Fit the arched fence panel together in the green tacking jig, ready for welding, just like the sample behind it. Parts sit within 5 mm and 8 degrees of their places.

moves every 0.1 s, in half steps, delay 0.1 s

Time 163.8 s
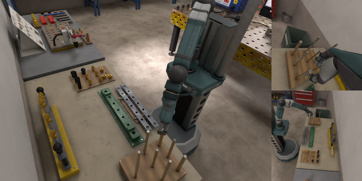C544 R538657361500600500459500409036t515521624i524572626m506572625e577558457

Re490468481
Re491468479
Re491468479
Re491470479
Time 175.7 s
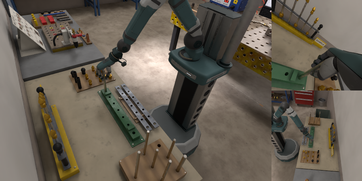C544 R460671457495600499402495481007t515534624i525556626m506557625e540548477

R505518498500498504500
R503524499
R500522500
R500514500
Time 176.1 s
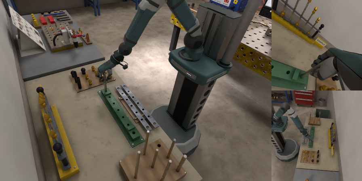C544 R460676457493600499402493480007t515534624i525556626m506557625e537550476

R502506501
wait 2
R500500500t500505499i499496499m500498499
Rt500501500i500499500m500499500
Rt500498500i500502500m500502500
Rt500496500i500505500m500504500
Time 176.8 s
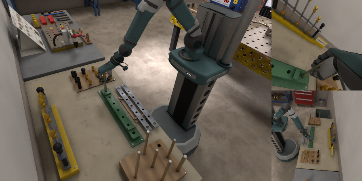C544 R460677457493600499402493480009t515533625i525556626m506557625e536551476

Rt500490500i500510499m500511500
Rt500486499i499518498m500516499
Rt500491500i499513499m500512500
Rt500496500m500506500
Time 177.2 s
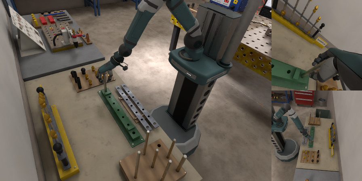C544 R460677457493600499402493480032t515522624i524569625m506570625e536551476

Ri500501500
Rt500501500
R500488496500498500500i500499500
R501468489500496500500
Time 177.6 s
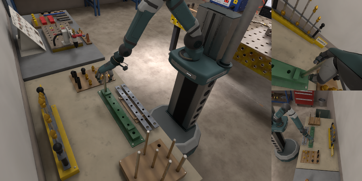C544 R460677457493600499402493480037t515521625i524573625m506573625e537550476

R505446475500494500500
R508426456501490498500
R512422438501486498500
R520430422501484498500
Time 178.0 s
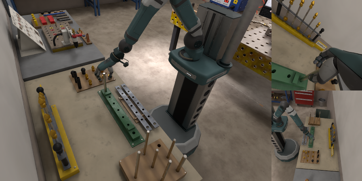C544 R461664450493600500404494474036t515521624i524572625m506573625e546544475

R529442411499482497500
R535452403498480499500
R543462401500478500500
R550468402501476498500
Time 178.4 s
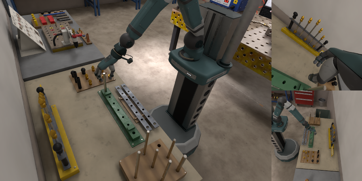C544 R467652432494600499408494461036t515521624i524572625m506573625e555540471

R556474403501476498500
R561478401499478497500
R567484404499478497500
R572488407499476497500
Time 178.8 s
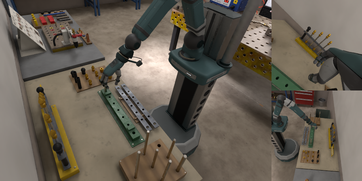C544 R481647410496600499417496444036t515521624i524572625m506573625e561538467

R575490409500476500500
R579492411500476500500
R580494414499476497500
R581496415499476497500
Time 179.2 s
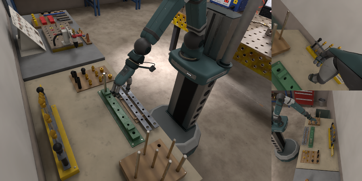C544 R496645392497600498428496430036t515521624i524572625m506573625e566538463

R583498416501476498500
R585500417501476498500
R587500418499476497500
R587500418499478497500
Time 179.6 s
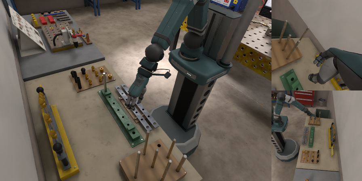C544 R513644376498600499442498419036t515521624i524572625m506573625e569539458

R586502419499478497500
R586504419501478498500
R586506419501478498500
R586508419500478500500
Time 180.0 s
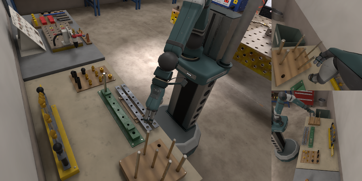C544 R528645361499600499454499411036t515521624i524572625m506573625e572541451

R586512419498480499500
R584514418499480497500
R578522420501482498500
R572536423500484500500
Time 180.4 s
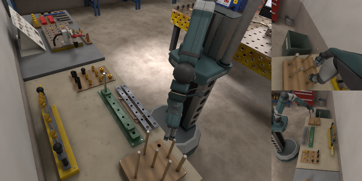C544 R546648342500600500469500405036t515521624i524572625m506573625e575546440

R561542435498488499500
R545540452498492499500
R527528472500494500500
R511514488
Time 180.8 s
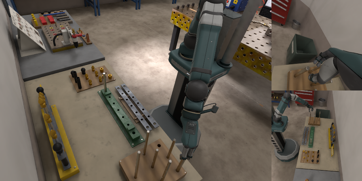C544 R555655332500600500476500403036t515521624i524572625m506573625e576553431

hold
hold
hold
hold
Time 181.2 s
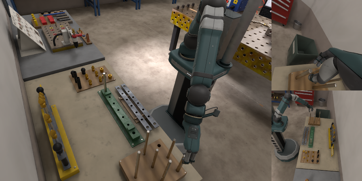C544 R556656331500600500477500403036t515521624i524572625m506573625e576553430

R500520500t500505500i500496500m500495500
R501542503
R500570500t500505500m500495500
R500584500t500505500i500496500m500495500
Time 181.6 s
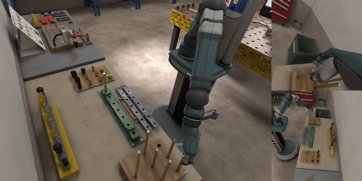C544 R556664331500600500477500403028t515526624i524568625m506568625e575557427

R500578500t500504500m500495500
R499558502t500504500i500496500m500495500
R501530503t500504500i500496500m500495500
Rt500504500i500496500m500495500
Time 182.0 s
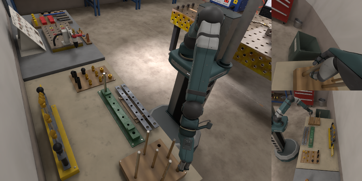C544 R556677331500600500477500403017t515531625i524564625m506562625e574563422

Rt500505500i500496500m500495500
Rt500505500i500496500m500495500
Rt500503500i500496500m500495500
Rt500500499i500496500m500500499
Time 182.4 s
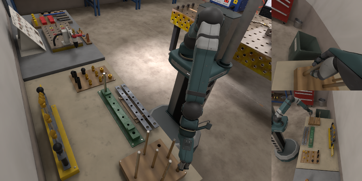C544 R556677331500600500477500403010t515533625i524559625m506558626e574563422

Ri500496500m500501499
hold
Rt500507499i499500500m500496500
Rt500510498i499499499m500494499
Rt500507499i499500499m500496499
R500498500i500498499m500496498
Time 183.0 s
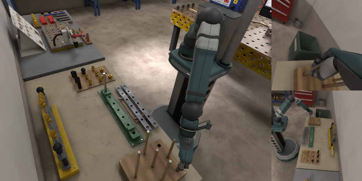C544 R556677331500600500477500403009t515534624i524558625m507558626e574563422

R500484500t500507498i500497499m500495498
R500470500
R500460500t501508498i499497499
R500460500t501509497m499494497
